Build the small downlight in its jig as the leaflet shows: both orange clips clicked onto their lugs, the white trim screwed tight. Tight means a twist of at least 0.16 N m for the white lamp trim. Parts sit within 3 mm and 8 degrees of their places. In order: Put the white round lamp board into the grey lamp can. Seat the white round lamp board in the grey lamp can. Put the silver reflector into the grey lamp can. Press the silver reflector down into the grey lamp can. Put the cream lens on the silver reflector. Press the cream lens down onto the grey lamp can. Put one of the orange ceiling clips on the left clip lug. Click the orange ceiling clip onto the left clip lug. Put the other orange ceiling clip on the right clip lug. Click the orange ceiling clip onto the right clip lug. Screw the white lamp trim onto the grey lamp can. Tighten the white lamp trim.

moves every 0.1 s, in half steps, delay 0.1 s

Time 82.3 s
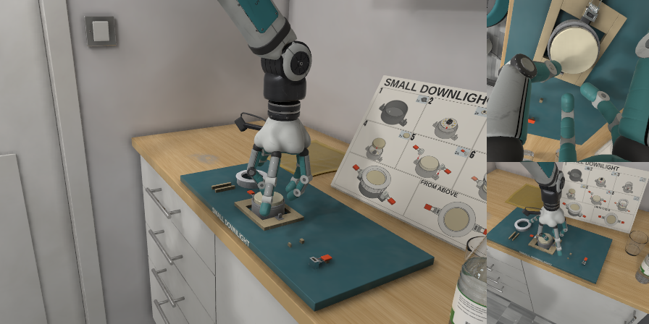C521 R520586439500600502600500492035t500474647i613463629m515521646r485520647l390464632e457455398

R533498387501582499500
R532498388501582499500
R530500390503582497500
R528506402501572499500
R523516423500556497500
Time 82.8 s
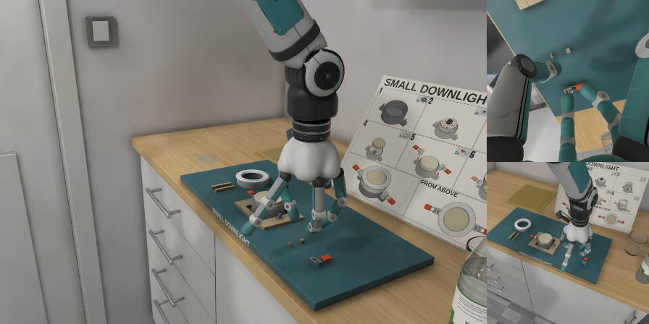C521 R529586410503600503566500425035t500474647i613463629m515521646r485520647l389464631e461450383

R514522450499536499500
R506518476499518499500
R500510494
R497504497500500500500
R499500499
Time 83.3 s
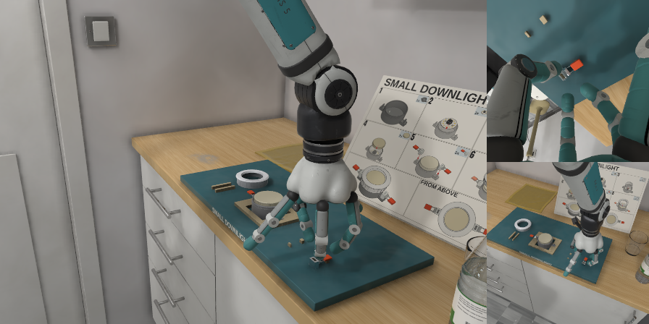C521 R532590401505600502547500412035t500474647i613463629m515521646r485520647l389464631e464452378

hold
hold
R499508499t500504499m499497500r502497500l498499498
R499516499t500506499m498496500r503496500
R499526499r503496500
R499528499t500504500m497496500r503496500
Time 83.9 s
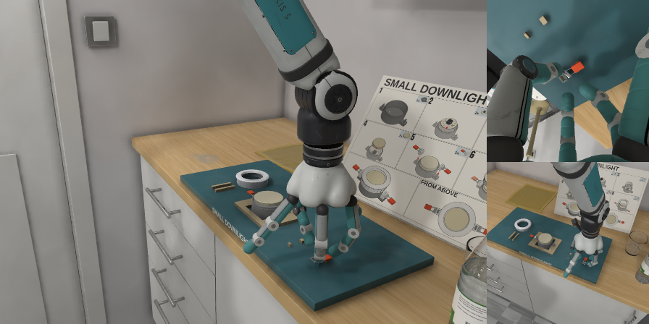C521 R532592401504600502548500412030t500478646i613463629m514519647r486518647l389464631e465453379

R499524499t500504500m497496500r503496500
R499514499t500504500m497496500r503496500
Rt500504500m497496500r503496500
Rt500504501m497496500r501499500
Rt500504501m497496500
